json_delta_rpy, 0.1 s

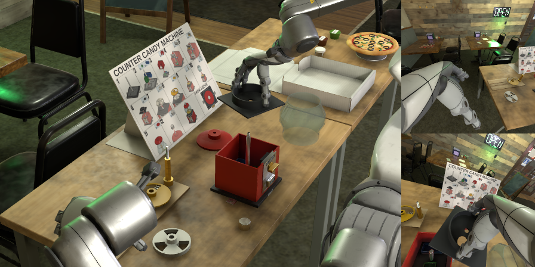R 582 -315 250, 9 21 -97, 93 -36 1, 99, tips 9 -6 134, 25 109 136, 7 110 135, -11 107 131. L 443 449 392, 8 -54 -84, -99 -14 0, 104, tips 9 10 133, 25 -112 135, 6 -113 135, -11 -113 131. Base. Camera -109 1046 1092, 45 -71 -54, -85 -53 0

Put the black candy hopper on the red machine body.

{"right": {"position": {"x": -8.8, "y": 18.3, "z": -0.8}, "rotation": {"roll": -0.4, "pitch": -0.3, "yaw": 4.7}, "grip": 0.81}}
